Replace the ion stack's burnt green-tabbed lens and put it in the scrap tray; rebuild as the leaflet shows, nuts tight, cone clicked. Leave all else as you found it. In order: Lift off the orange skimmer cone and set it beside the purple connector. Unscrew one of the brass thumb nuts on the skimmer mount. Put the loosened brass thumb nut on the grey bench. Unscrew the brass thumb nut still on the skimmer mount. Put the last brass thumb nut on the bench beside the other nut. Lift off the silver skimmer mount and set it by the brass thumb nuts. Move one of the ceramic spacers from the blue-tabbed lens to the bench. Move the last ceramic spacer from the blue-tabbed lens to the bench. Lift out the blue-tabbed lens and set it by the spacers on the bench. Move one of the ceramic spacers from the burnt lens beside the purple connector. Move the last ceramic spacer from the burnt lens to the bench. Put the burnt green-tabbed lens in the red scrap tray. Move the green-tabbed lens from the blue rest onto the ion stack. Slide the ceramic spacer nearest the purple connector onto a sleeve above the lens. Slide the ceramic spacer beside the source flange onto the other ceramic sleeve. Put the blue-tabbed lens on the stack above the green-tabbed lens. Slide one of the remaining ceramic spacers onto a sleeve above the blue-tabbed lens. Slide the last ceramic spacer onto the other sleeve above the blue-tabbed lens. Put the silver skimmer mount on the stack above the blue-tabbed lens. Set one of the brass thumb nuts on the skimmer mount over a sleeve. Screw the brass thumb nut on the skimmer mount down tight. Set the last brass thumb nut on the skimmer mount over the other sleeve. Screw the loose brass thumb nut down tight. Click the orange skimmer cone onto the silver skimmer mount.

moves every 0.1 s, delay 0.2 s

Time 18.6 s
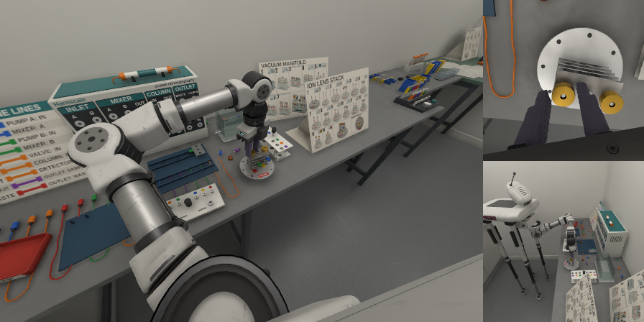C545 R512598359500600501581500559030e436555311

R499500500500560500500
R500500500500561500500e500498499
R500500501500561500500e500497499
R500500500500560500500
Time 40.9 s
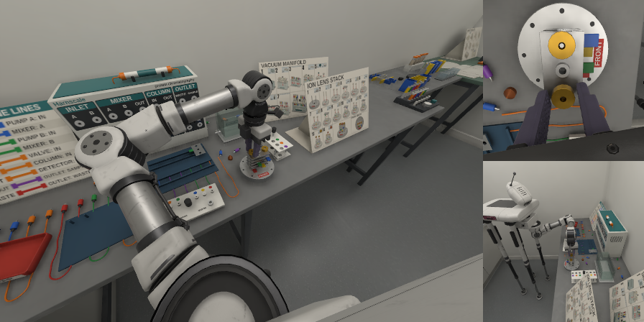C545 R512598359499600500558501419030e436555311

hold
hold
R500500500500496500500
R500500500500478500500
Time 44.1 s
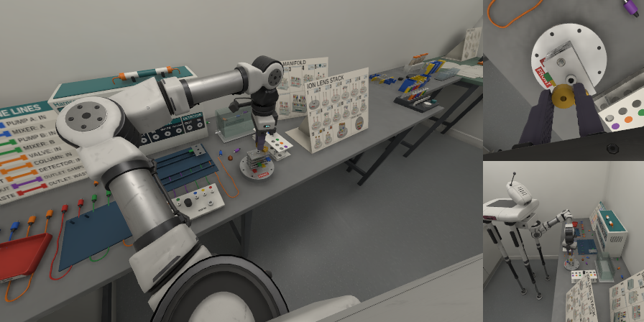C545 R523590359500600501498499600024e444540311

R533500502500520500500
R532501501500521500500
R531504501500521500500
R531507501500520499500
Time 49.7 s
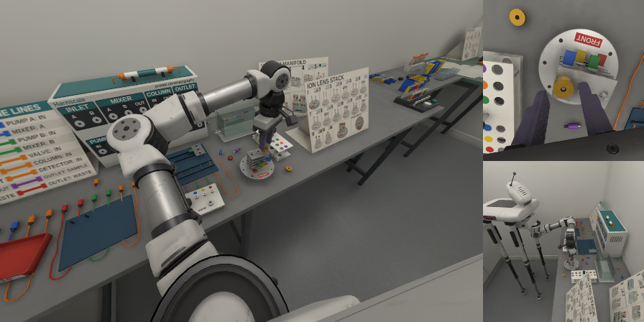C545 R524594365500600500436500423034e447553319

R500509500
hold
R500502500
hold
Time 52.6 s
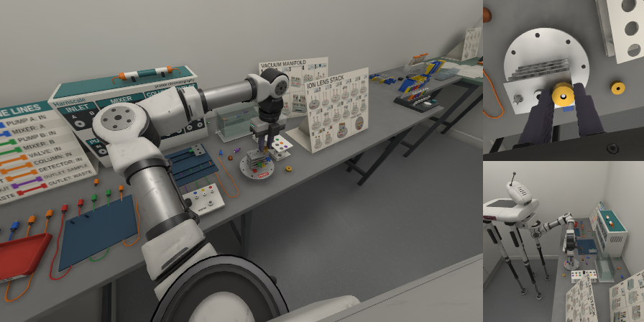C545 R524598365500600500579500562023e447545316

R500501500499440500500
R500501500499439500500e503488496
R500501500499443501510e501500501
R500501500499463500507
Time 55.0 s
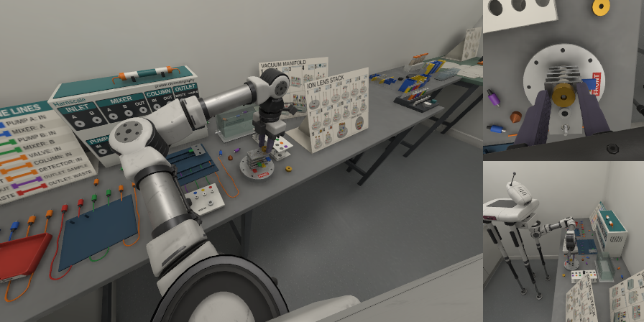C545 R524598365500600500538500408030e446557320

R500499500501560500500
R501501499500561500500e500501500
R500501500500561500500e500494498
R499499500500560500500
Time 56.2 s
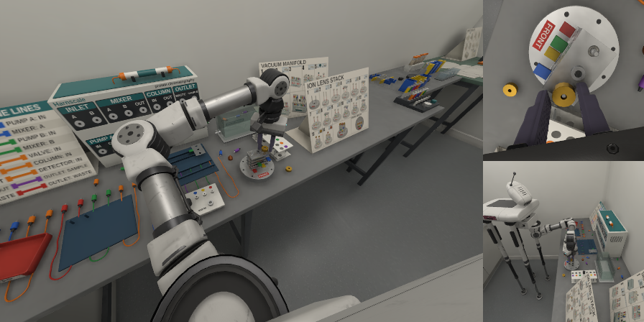C545 R524599365500600500420500560030e446556320

R500501500500516500500
R500500500
R500500500500500500470
R500500500
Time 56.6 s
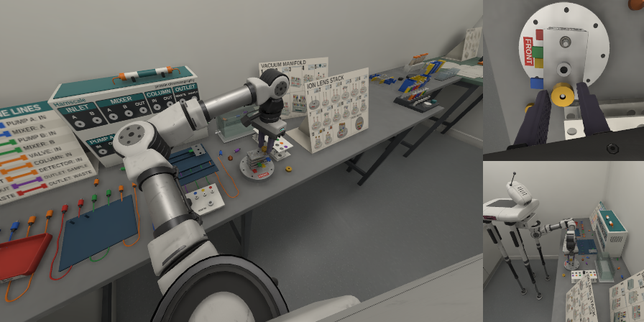C545 R524599365500600500436500577030e446558320

hold
hold
hold
hold
hold
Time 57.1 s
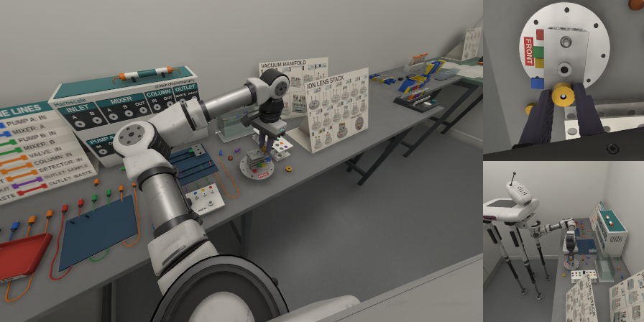C545 R524599365500600500436500577023e446558320

hold
R500500500500477500500
R500500500500454500500
R500500500500441500500
R500500500500440500500
R500500500500439500500
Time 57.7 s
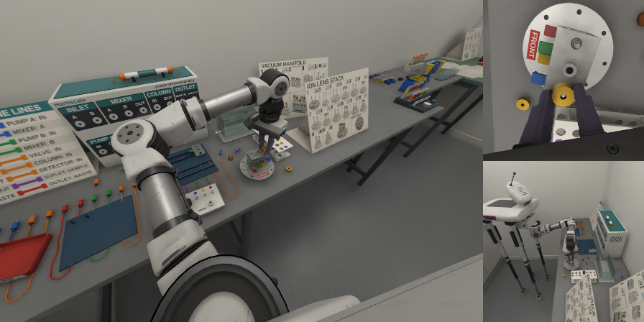C545 R524599365500600500407500537023e446555319

R500500500500440500500
R501500500500440500500e502481494
R501500500500440500500
R501500500499440500500e502490497
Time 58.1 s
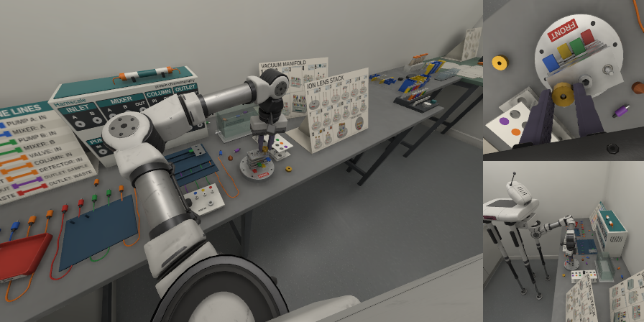C545 R524599365500600501411500455023e446548317

R501500500499440500500e501497499
R501500500499440500500e501499500
R501500500500440500500e500503501
R501500500500439500500
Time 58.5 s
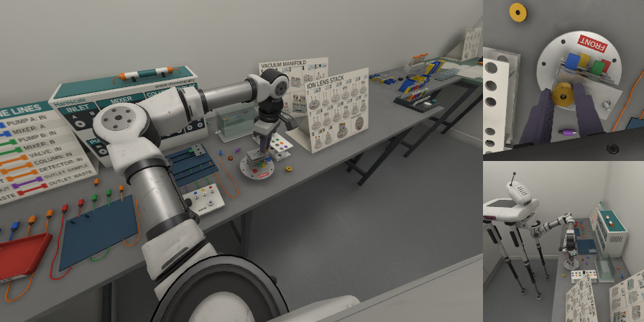C545 R524598365500600500463500407023e447545316

R501500500500439500500e500505502
R501500500500440500500
R501500500500440500500e500499500
R501500501500440500500e500501501
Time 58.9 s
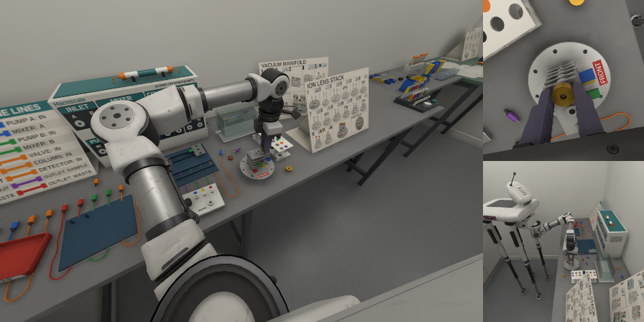C545 R524598365500600500554501416023e447545316

R501500501500440500500
R501500501500440500500e500504502
R501501501500440500500e500502501
R501501501500440500500e500505502
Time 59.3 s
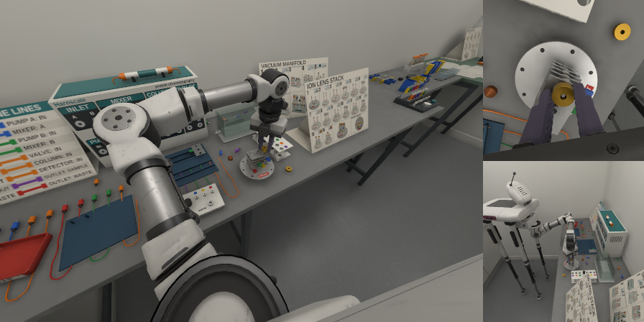C545 R524599365500600500599500483023e447545316

R501501501500439500500e501501501
R500501501500439500500
R500501501500440500500e500500500
R500501501500440501500e501501501
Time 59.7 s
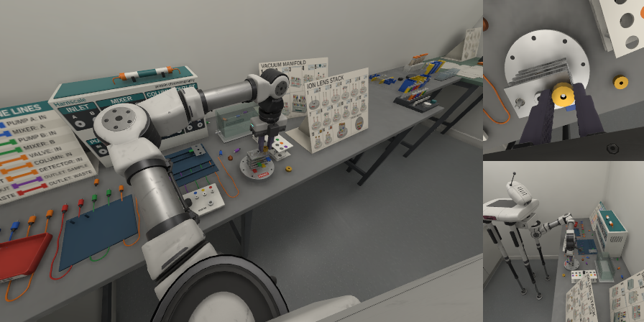C545 R524598365500600500579500562023e447545316

R500501501499440500500
R500501500499440500500
R500501500499443500510
R500501500499463501507
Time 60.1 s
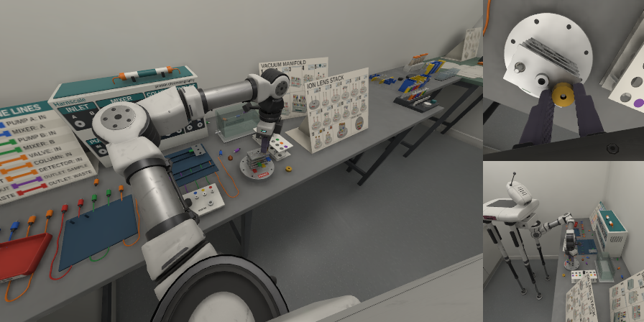C545 R524598365500600501507499600023e447542315

R500501500500484501500
hold
hold
hold
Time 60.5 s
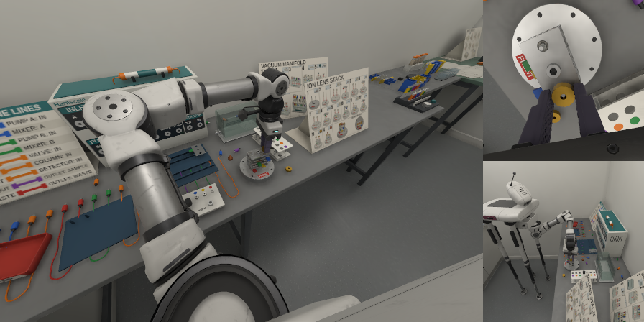C545 R524599365500600501474499596030e448538313

R500500500499504500500
R500500500500524500500
R500500500500545499500e495518506
R500500500500557500500
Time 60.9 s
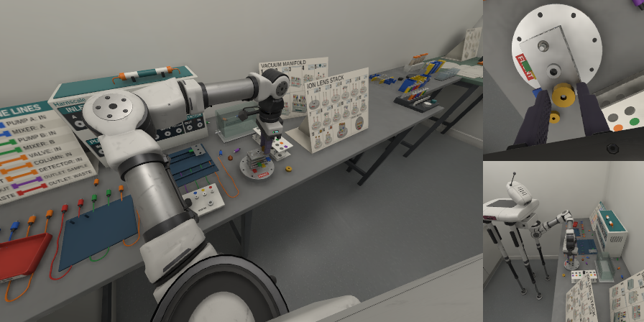C545 R524599365500600500478500598030e448540314

R500500501500560500500
R500500500500560500500
R500500500500560500500
R500500500501560500500
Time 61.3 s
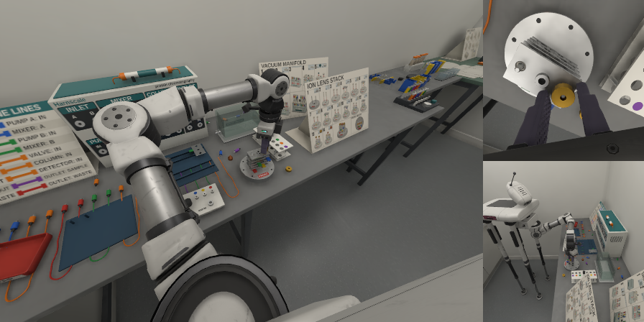C545 R524599365500600500553500585030e447547317

R500500500500560499500e499518506
R500500500500560500500
R500500500500560500500
R500500500500561500500
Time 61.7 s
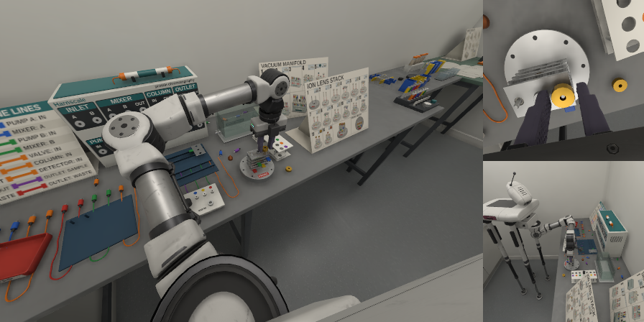C545 R524599365500600500598500518030e446554319

R500500500500560499500e500500500
R500500500500560500500
R500500500501560500500
R501500500500561500500e500498499
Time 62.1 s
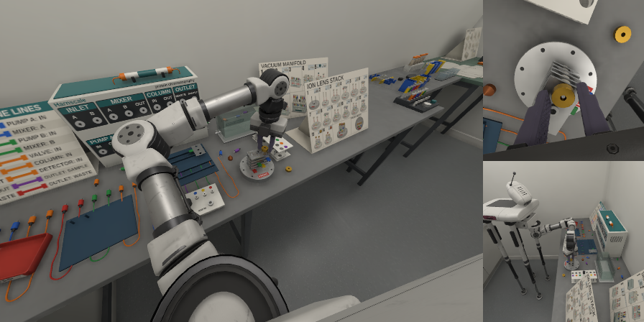C545 R524599365500600500579500439030e446556319

R500500501500560500500
R499499500500560500500
R500501499500560499500e499498499
R500501500500560500500
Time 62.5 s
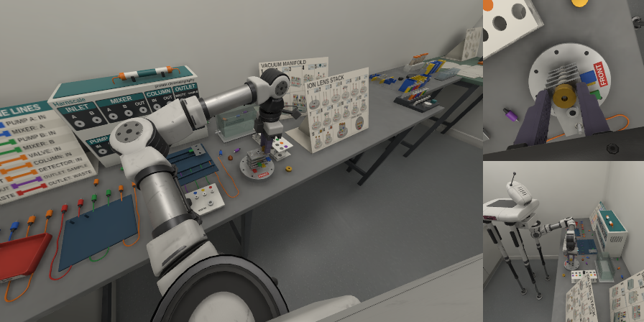C545 R524598365500600500497500400030e446557320

R500499500500560500500
R500500500500560500500e500501500
R499501501500560500500e500494498
R500500500500560500500
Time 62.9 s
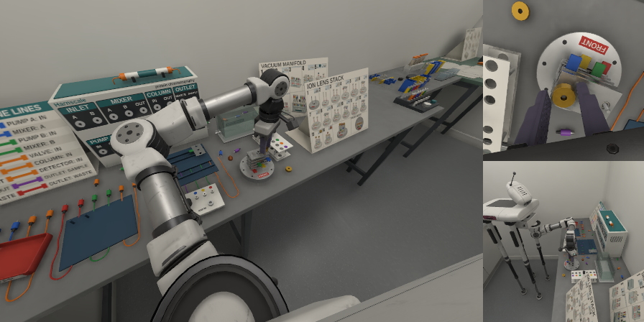C545 R524599365500600500424500435030e446557320

R501500499500560500500e501504502
R500500500500560500500e499498499
R499500500500560500500
R500499500500560500500
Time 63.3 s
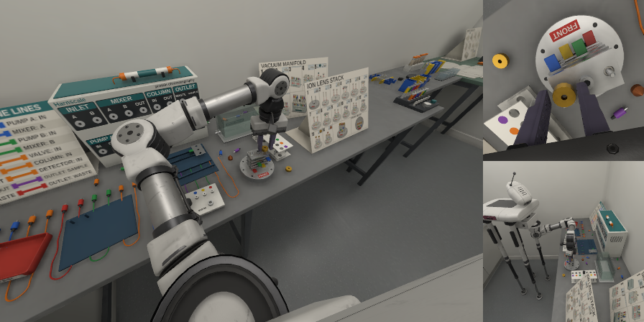C545 R524599365500600500401500513030e446556319

R500500500500557500500
R500500501500537500500
R500500500500516500500
hold
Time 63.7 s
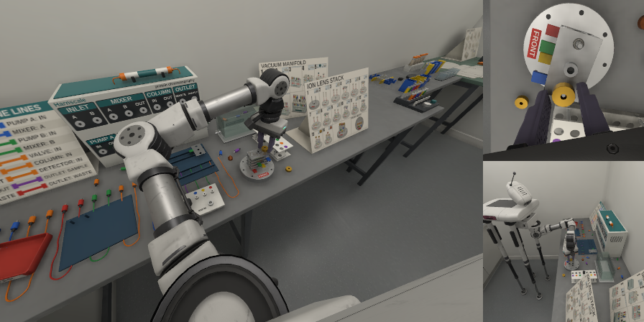C545 R524599365500600500434500575030e446559321

R500500500500500500470
hold
hold
hold
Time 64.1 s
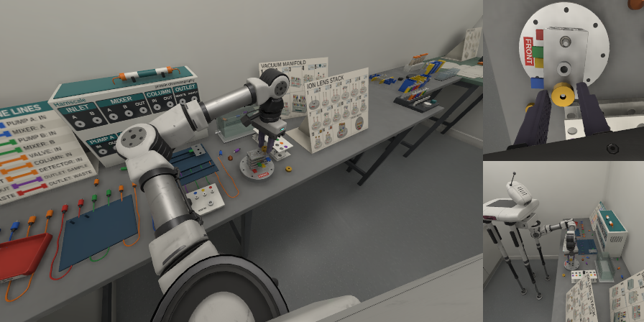C545 R524599365500600500436500577030e447560321

hold
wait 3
R500500500500477500500
R500500500500453500500
R500500500500441500500
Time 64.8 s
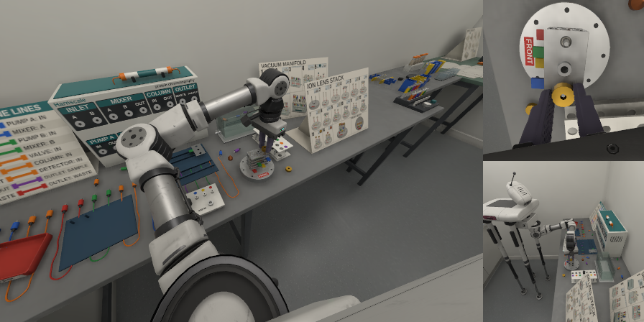C545 R524599365500600500429500570023e446559321

R500500500500440500500e499483494
R500500500500440500500
R500501500500440500500
R500501500500440500500
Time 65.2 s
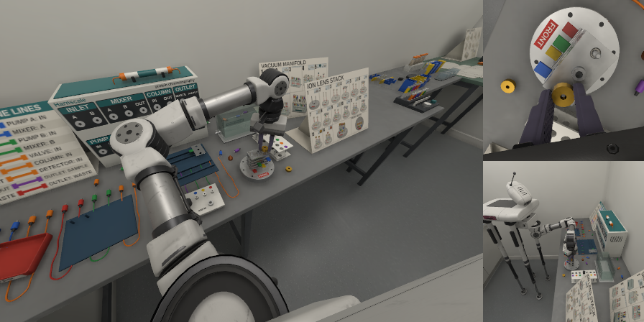C545 R524598365500600500400500495023e446553318

R501501500500440500500
R501501500499440500500
R501501500499440500500e502491498
R501501500499440500500e501497500
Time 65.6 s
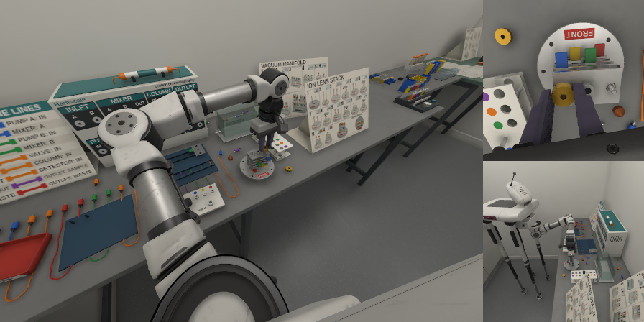C545 R524598365500600501429501430023e447546316

R501501500499440501500
R501501500499439500500e501501501
R501501500500439500500e500503501
R501501500500440500500e500506502
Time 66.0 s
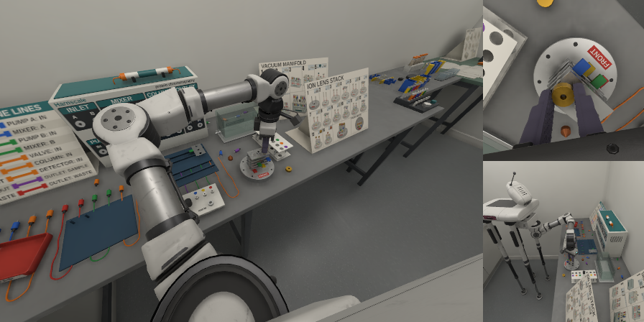C545 R524599365500600500515500401023e447545316

R501501500500440500500e500502501
R501501501500440500500e500500500
R501501501500440500500e500503502
R501501501500440500500
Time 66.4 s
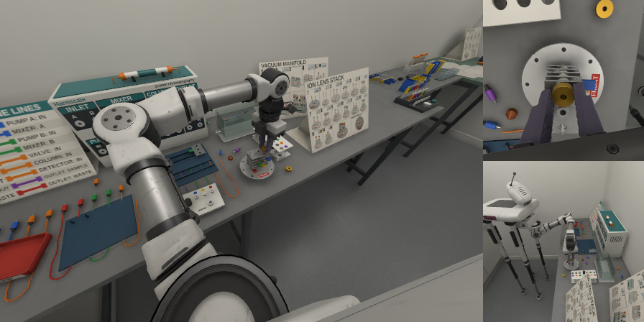C545 R524598365500600500577500436023e447545316

R501501501500440500500e500500500
R501501501500440500500e500501500
R501501501500440500500e501501501
R500501501500439500500e501503502
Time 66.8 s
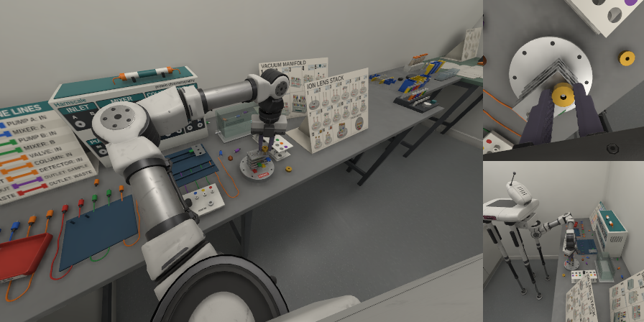C545 R524598365500600501597500524023e447545316

R500501501499439500500
R500501501499440500500e501501501
R500501501500440500500e500502501
R500501500500440501500
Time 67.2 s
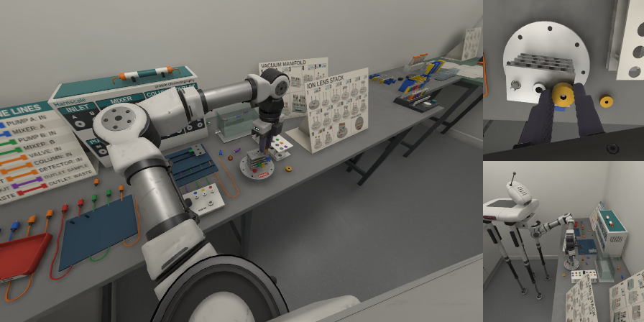C545 R524598365500600500556500583023e447545316

R500501500499443501510
R500501500499463501507
R500501500500484500500
hold
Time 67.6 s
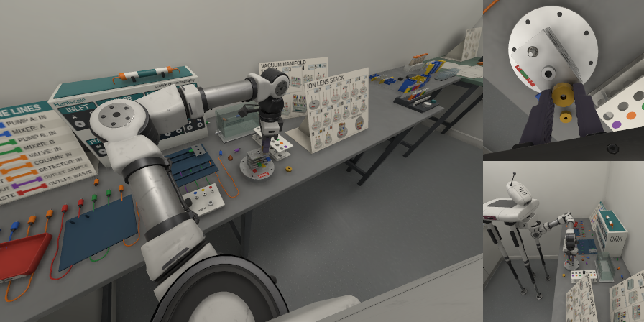C545 R524598365500600500476500597023e448541315

R500500500500504500500
R500500500500524500500
R500500500500545500500
R500500500500557500500e497520507
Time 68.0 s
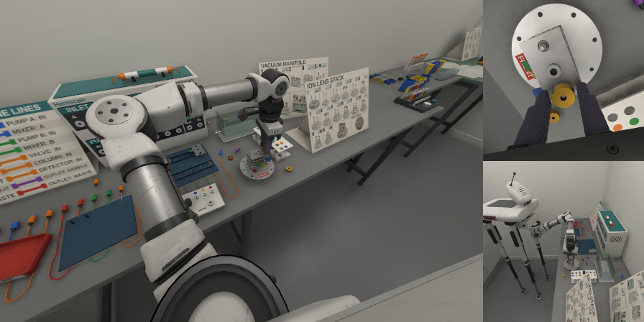C545 R524598365500600501478499598030e447542315

R500500500500560500500
R500500500500560500500
R500500501500560500500
R500500500500560500500
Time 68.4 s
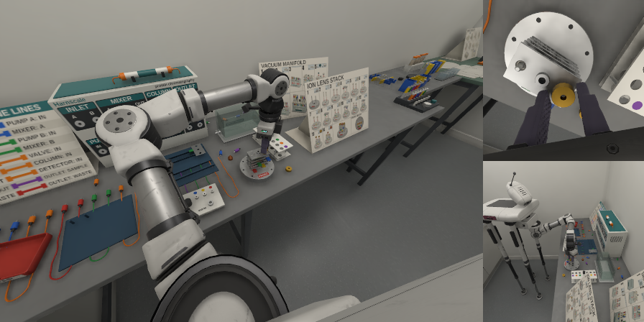C545 R524598365500600500553500585030e446549317

R500500500500561500500
R500500500501561500500
R500500500500560500500e500506502
R500500500500560500500e499502500
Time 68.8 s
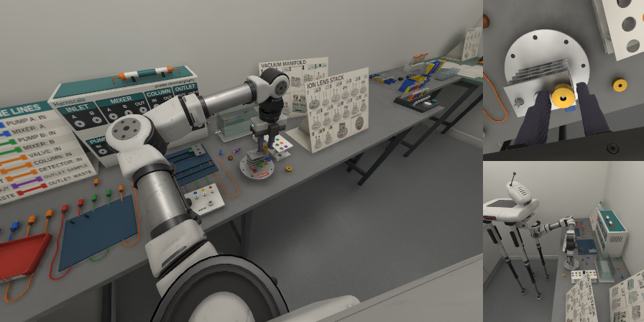C545 R524598365500600500600500507030e446555319

R500500500500560500500
R500501500500560499500e499506501
R500501500500560499500e500497499
R500500500500560500500
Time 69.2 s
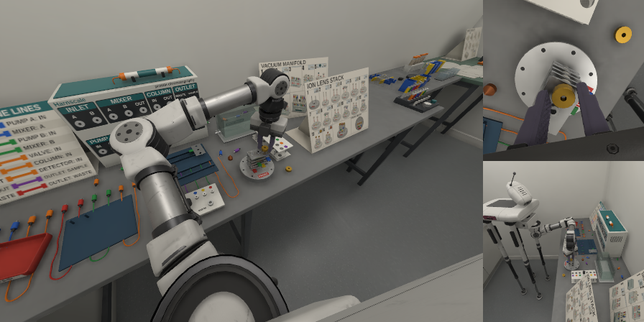C545 R524599365500600500572500431030e446557320

R500499500500560500500
R500500500500560500500e501497500
R500500501500560500500
R500499500501560500500
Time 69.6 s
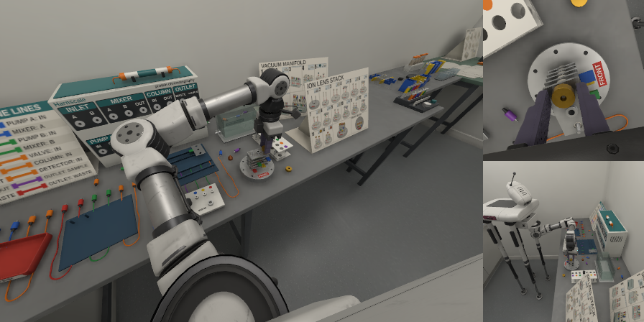C545 R524598365500600500508500400030e446556320

R500501499500561499500e500498499
R499501500500560500500
R499499500500560500500
R501500500500560500500e501501501
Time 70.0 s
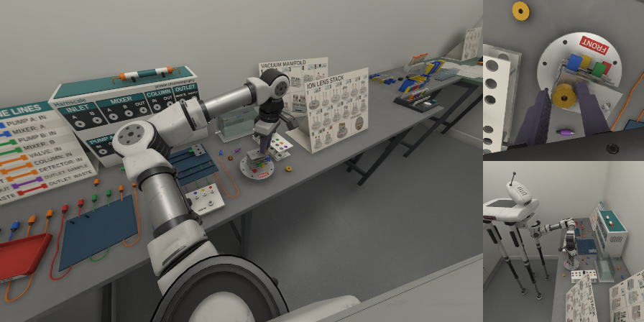C545 R524598365500600500424500435030e446555319

R500501501500560500500e501494499
R500500500500560500500
R500500499500560500500
R500500500500560500500
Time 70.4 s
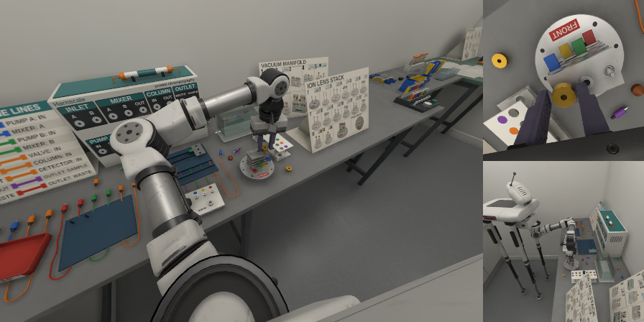C545 R524598365500600500400500502030e446556320

R500500500500557500500
R500500500500537500500
R500500500500516500500
hold
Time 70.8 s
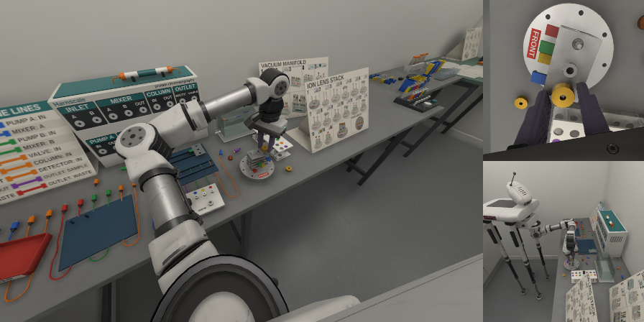C545 R524598365500600500432500573030e447560321

R500500500500500500470
hold
hold
hold
hold
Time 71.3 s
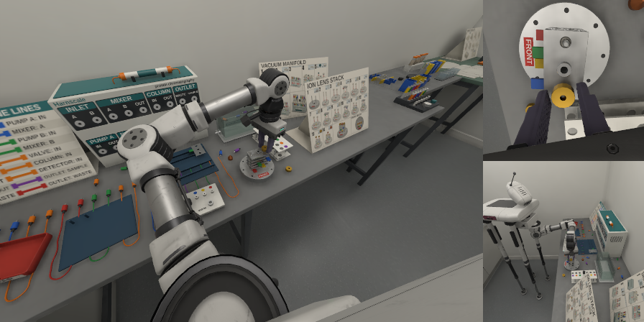C545 R524598365500600500436500577030e447561321

hold
hold
hold
R500500500500477500500
R500500500500453500500
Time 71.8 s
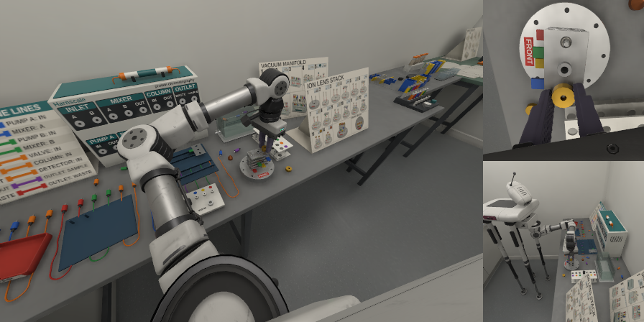C545 R524598365500600500435500576023e447561321

R500500500500441500500
R500500500500440500500
R500500500500440500500
R500500500500440500500
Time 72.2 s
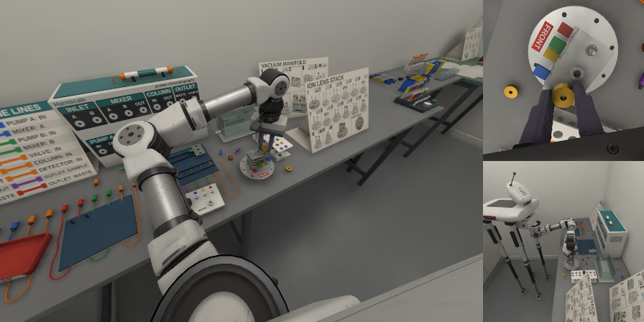C545 R524598365500600500400500506023e446556320

R500500500500440500500
R500500500500440500500
R501500500500440500500
R501500500499440500500
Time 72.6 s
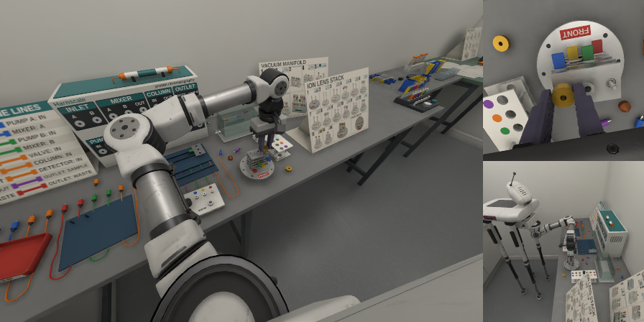C545 R524598365500600501422500438023e446551318

R501500500499439500500
R501500500499439500500e502494499
R501500500500440501500
R501500500500440500500e500504502
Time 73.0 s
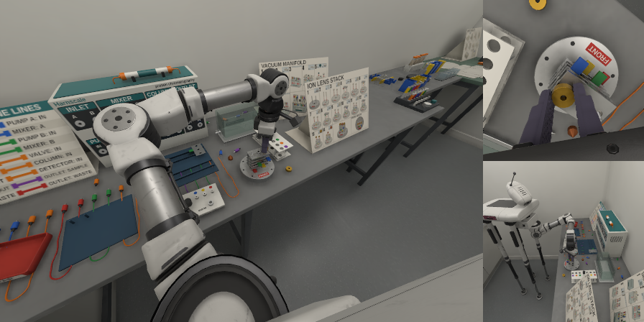C545 R524598365500600500505500400023e447545316

R501500500500440500500e500503501
R501500500500440500500e500500500
R501500500500440500500e500501501
R501501500500440500500
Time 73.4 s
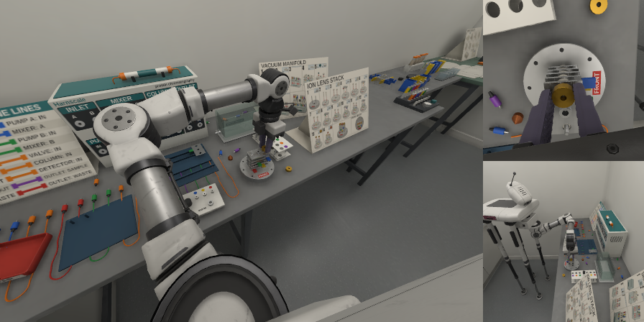C545 R524598365500600500577501436023e447545316

R501501500500440500500e499504501
R501501500500440500500e500501500
R501501501500440500500e501499500
R501501501500440500500e500501500
